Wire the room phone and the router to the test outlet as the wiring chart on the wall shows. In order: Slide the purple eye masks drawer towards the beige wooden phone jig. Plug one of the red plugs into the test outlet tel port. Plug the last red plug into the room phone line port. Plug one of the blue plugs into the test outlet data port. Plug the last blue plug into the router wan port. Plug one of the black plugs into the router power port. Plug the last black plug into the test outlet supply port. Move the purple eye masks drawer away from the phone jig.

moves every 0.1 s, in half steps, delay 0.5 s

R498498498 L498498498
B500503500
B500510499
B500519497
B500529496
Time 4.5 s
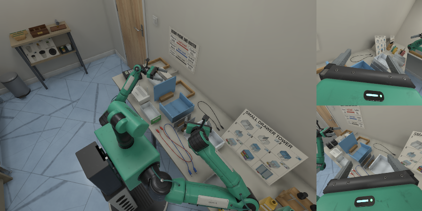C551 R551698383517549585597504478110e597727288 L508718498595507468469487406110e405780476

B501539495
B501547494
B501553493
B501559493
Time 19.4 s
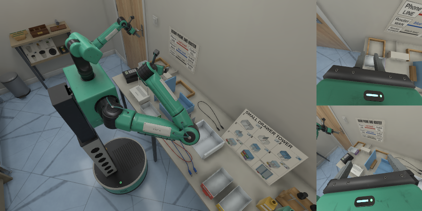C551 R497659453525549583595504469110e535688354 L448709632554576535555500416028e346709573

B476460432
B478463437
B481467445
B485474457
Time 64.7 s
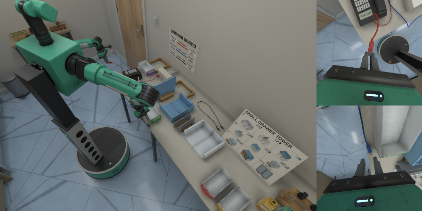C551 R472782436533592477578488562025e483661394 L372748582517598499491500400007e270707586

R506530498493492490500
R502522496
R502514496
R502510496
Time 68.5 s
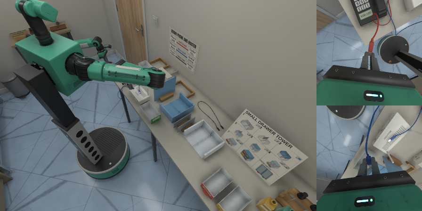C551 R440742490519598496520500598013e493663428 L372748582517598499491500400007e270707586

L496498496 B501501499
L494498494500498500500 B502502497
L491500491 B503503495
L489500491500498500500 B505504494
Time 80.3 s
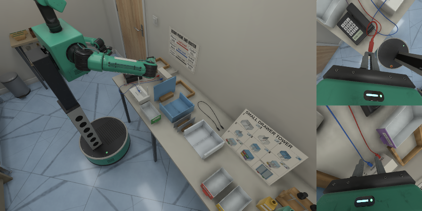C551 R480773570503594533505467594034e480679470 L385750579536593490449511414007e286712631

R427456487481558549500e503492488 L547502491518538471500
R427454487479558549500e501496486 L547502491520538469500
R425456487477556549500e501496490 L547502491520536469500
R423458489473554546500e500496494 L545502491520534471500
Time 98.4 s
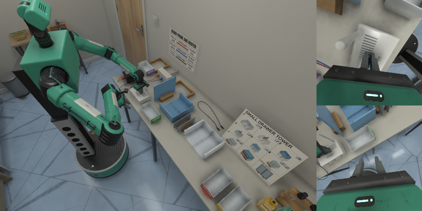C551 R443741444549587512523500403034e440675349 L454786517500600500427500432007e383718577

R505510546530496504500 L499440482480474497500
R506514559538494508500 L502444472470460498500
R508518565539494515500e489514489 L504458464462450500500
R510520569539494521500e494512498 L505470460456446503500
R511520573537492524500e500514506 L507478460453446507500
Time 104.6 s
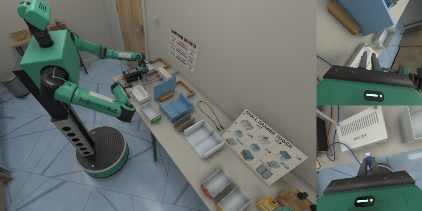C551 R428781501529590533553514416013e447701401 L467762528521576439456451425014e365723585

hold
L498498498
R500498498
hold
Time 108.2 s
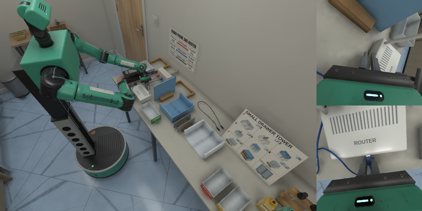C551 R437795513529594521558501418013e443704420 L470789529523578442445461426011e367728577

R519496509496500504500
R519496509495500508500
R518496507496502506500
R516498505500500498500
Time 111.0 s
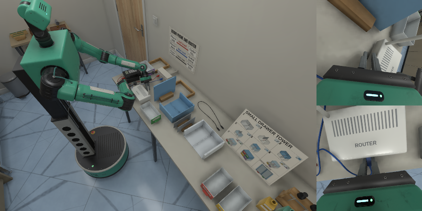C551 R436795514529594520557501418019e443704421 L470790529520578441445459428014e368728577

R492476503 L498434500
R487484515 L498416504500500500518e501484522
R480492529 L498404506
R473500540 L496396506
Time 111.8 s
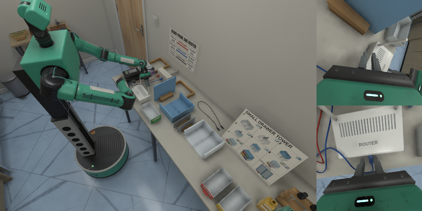C551 R434789515529594521557501418028e444702422 L470777530521578441445459427019e367725581

R458516533 L496428506
R459514521 L496448504
R465510510 L498464502
R476496500500500500504 L498478498
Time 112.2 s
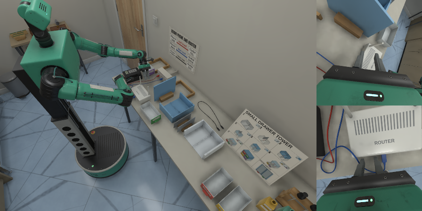C551 R429791525529594520557500418028e440705431 L469754532521578441445459427032e368718589

R486478493500500500500
R491450487
R489422481
R492402473
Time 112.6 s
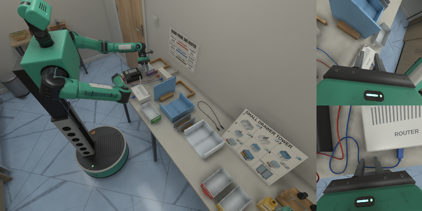C551 R420795533529594520556500417028e434708440 L469739535521578441445459427032e370713593

R498392466e544446475
R511390457
R523392449
R534400444
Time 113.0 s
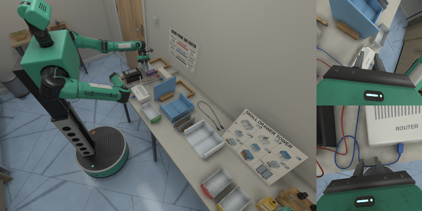C551 R416790532529594520557500418032e435707440 L469736535521578441445459427032e370712593

R542406443
R542416445e536442440
R537432452 L498498498
R528448464
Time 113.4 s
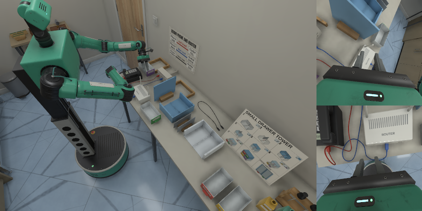C551 R416767525529593521557501418032e444696433 L469736535521578441445459427032e370712593

R518466475
R509482487
R505492492
hold
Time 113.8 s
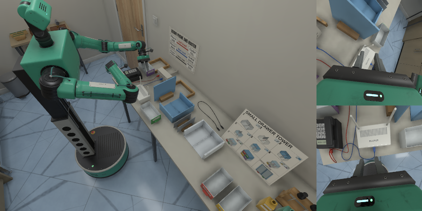C551 R425747514529594521557501418032e452684421 L469736535520578441445459427032e370712593

hold
R498500498
hold
hold
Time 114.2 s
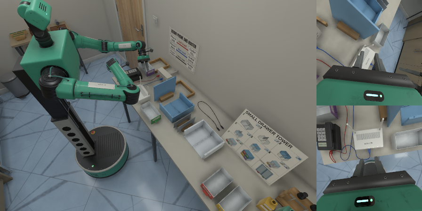C551 R429739508529594520557501418032e455679414 L469736535521578441445459427032e370712593

hold
R498500498
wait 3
B501499500
B503495499
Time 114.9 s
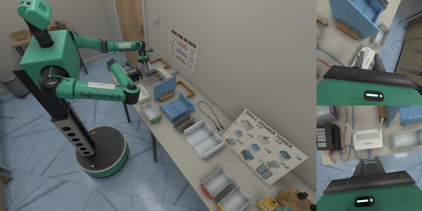C551 R430739508529594520556500417032e455679414 L469736535521578441445459427032e370712593

B507489498
B511482498
B515476497
B518471496
B521466496
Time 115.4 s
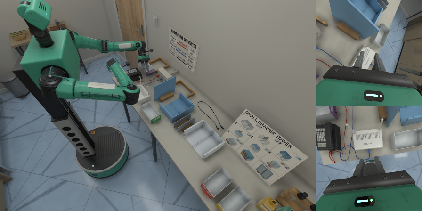C551 R430739508529594520556500417032e455679414 L469736535521578441445459427032e370712593

B524462495
B527458494
B530453494
B532449494
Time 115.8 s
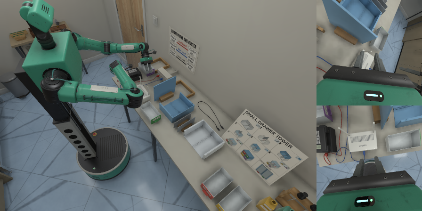C551 R438739500529594520556500417032e461679406 L477736526520578440444459428032e378712587

B534446493
B535444492
B536442492
B537440492
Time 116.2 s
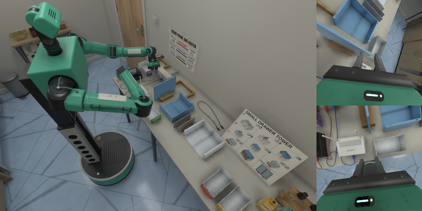C551 R453739484529594519554500416032e474679391 L493736509519578440443459429032e394712572

B538440492
B538439492
B538439492
R498498496 B537441493
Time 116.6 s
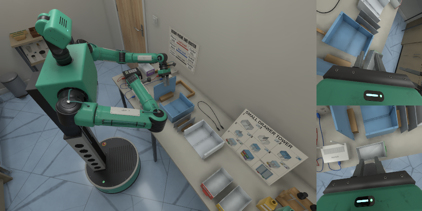C551 R474739461530594519552500415032e493679369 L515736485518578440441459430032e416712552

B536443493
B535444493
B533447493
B530451493
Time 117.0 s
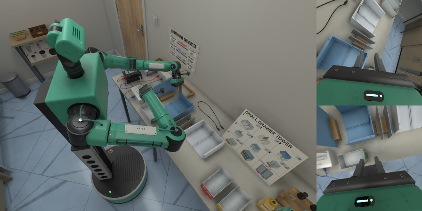C551 R497739435530594518550500414032e513679343 L538736459516578439440459432032e440712527

B528455494
B526459495
B523463495
B520468495
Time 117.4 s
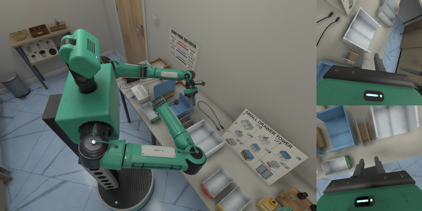C551 R517739411530594517549500413032e532679318 L559736434515578439438459433032e463712504

B517473496
B513479498
B509485498
B506491499
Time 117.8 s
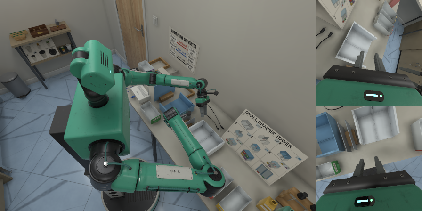C551 R533739391531594517547501412032e546679297 L575736413514578439437459434032e481712485

hold
hold
hold
hold
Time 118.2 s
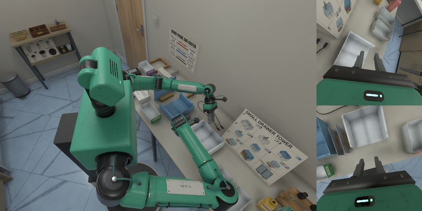C551 R542739380531594517546501411032e555679285 L584736402513578439436459435032e492712473

hold
hold
R498502496 L498502498
R496514498e500516500 L496514498e504516498
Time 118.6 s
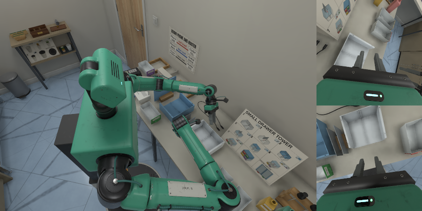C551 R542739379531594517546500411032e556679282 L585736401513578439436459435032e494712471

R496530500e500534500 L496530498e504534496
R498544498e500544498 L498542498e504544496
R500552498e498548498 L500550498e502546496
R500550496e498548498 L498550498e502546496
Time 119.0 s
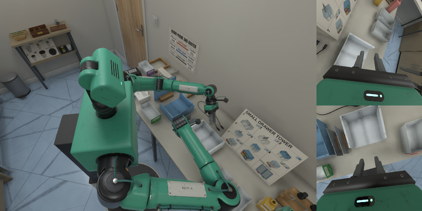C551 R543739379531594517546501411032e556679282 L585736401513578439436459435032e494712471

R498542498e500544498 L498544498e502544496
R496536498e500540498 L498536498e504540496
R496536498e500540498 L496536496e504540496
R498538498e500540498 L498536496e504540496
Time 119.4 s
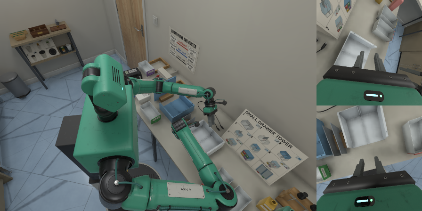C551 R542747379531594517546500411032e556685283 L585744401513578439436459435032e494718471

R498538498e500540498 L498536498e504540498
R498532498e502538498 L498530498e506538498
R498520498e502528498 L498520498e506530498
hold
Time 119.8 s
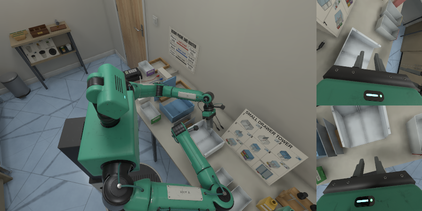C551 R542757379531594517546500411032e556695283 L585754401513578439436459435032e493728471

hold
hold
hold
hold
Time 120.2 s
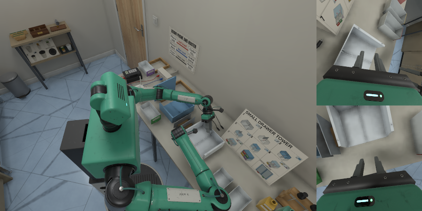C551 R542765379531594517546501411032e556704283 L585762401513578438436459435032e493737471

R505498486500504498500 L502500502
R512494469498510494500 L507502508502502496500
R526492446497520490500 L517504517503504492500
R537490426495528488500 L526508526505506490500
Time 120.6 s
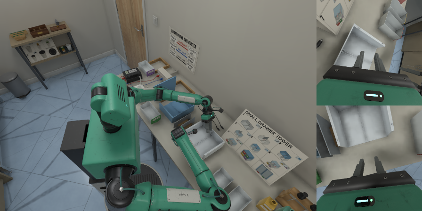C551 R542765379531594517546500411032e556705282 L585762401513578439436459435032e494738471

R546490413491534485500 L536512536507508488500
R548490407489536485500e499482454 L541514545507510486500
R548488405487538485500 L545516549507510484500
R548486405489538487500 L547518551509510483500
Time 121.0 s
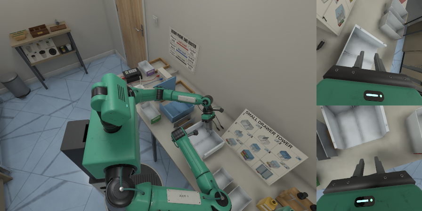C551 R545765375535593514541498409032e556705280 L586763402514578439435461435032e494738471

R548488405489538487500 L547520551509510483500
R550488403491538487500e497466452 L547518549511510485500
R550488401493536486500e497452454 L547520549511510485500
R550486401493534486500e489468445 L547522551511510485500
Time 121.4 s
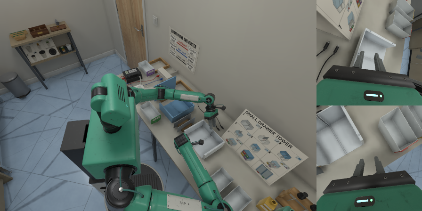C551 R555763356546589497515489402032e556702270 L595766411517579441427470438032e496736471

R550486401495534486500e487466447 L545524549511510485500
R550488401497534486500e487458449 L541524545509508487500
R550488403499532484500e483466449 L534528538507506490500
R548488409499528484500 L526528530507504492500
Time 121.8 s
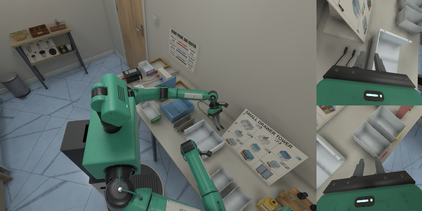C551 R567760335550583477486482403032e555697259 L606771423522581445419483443032e501734469

R539490420499522486500 L517528519506504494500
R532490436501518488500 L511524511504502496500
R521492455501512492500 L506516506
R512494475498506494500 L500510502
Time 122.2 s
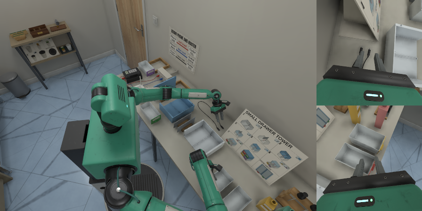C551 R578758313551577461459482410032e552689246 L616777433526581448414495449032e507731466

R505498488
R500498496500502500500 L496500500
hold
hold
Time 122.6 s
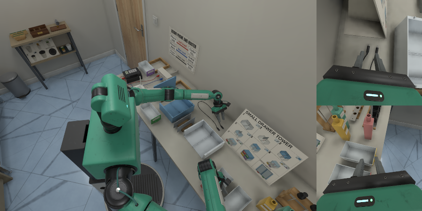C551 R587756297551572453444487418032e547686235 L620783437528582450413499451032e511730462

L498498498
hold
hold
hold
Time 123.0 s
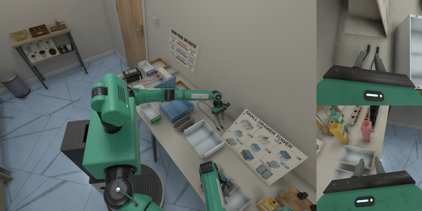C551 R588756294551571452442488420032e546686233 L620785438528582450413500451032e512730461

hold
hold
R498498502 L496496502
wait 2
L498498498
hold
L498498498
L500508494500502498500
L507520486500504498500
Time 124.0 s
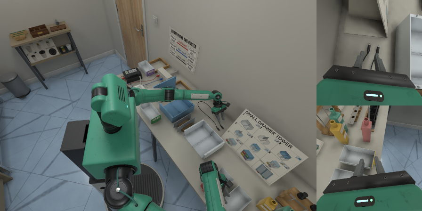C551 R588756295551571452442487420032e546686234 L620784438528582450413500450032e511730461

L512536477500504500500
R498498498 L514546473500504500500
L512544477500504500500
L507530484
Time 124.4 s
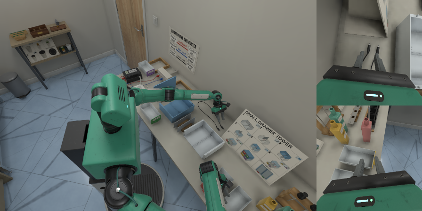C551 R588756295551571452442487420032e546686234 L620785438528582450413500451032e511730461

L503518490
L498512494
L498504496
hold
